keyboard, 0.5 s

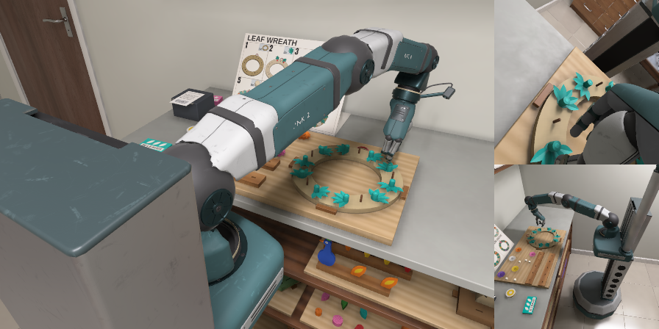R 362 502 786, 8 97 22, -59 22 -77, 16, tips 15 25 124, 15 68 125, 6 44 74. Base. Camera 595, -2 56 83, 100 3 0

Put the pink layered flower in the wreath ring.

> a33 f2 w13 i10 q22 z21 thumb 0 -14 0 index 0 14 0
